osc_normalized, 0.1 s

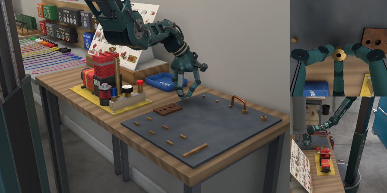R 356 433 37, 0 0 -100, -99 -16 0, 20, tips 0 -18 152, 16 9 152, -16 9 152. Base. Camera 253 -648 468, -3 93 -38, 100 2 -3

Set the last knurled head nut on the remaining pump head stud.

[-0.024, 0.008, 0.043, 0.000, 0.000, 0.000, 0.93, 0.000, 0.000, 0.000, 0.000, 0.000, 0.000, 0.000, 0.000, 0.000, 0.000, 0.000, 0.000]
